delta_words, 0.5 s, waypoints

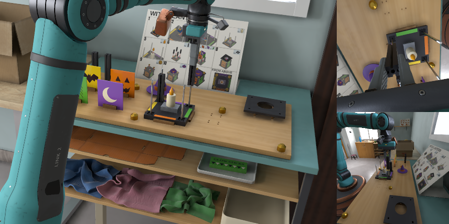R 110 407 1223, -1 100 0, -28 -1 -96, 19. Camera 607, 3 44 90, 100 -7 0

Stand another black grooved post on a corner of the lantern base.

R left 1 down 10 tipaway 0 close 19
